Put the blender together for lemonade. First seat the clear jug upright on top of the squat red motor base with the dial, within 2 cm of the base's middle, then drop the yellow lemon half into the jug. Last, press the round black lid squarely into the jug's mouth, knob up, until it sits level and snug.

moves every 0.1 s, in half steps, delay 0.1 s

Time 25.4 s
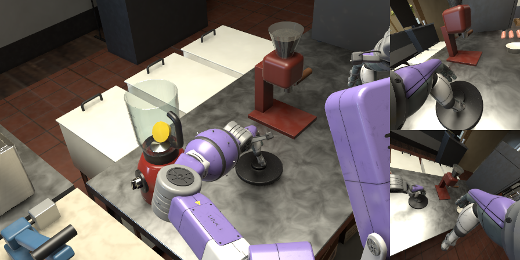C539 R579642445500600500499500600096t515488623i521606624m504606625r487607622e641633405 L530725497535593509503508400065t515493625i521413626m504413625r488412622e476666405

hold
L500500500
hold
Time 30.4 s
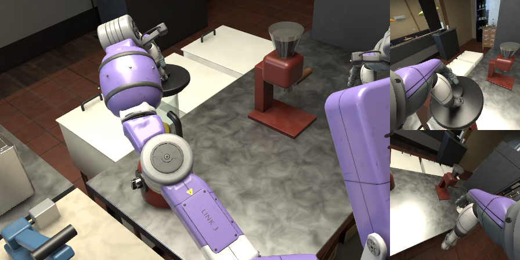C539 R579642445500600500499500600096t515488623i521606624m504606625r487607622e641633405 L464640485534593516522509403039t515482624i522432625m504424626r487431622e475634394

L473510497
L487506499500498500500
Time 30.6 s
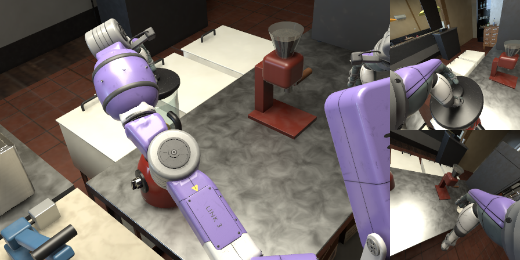C539 R579642445500600500499500600096t515488623i521606624m504606625r487607622e641633405 L460641484533593516523509403039t515482624i522432625m504424626r487431622e478634396

hold
hold
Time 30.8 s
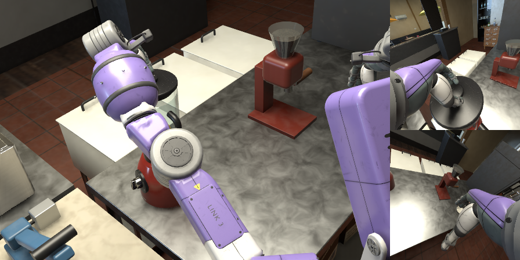C539 R579642445500600500499500600096t515488623i521606624m504606625r487607622e641633405 L459642484533593516523509403039t515482624i522432625m504424626r487431622e480634397

L500500500t500474494
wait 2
L497504501506500499500
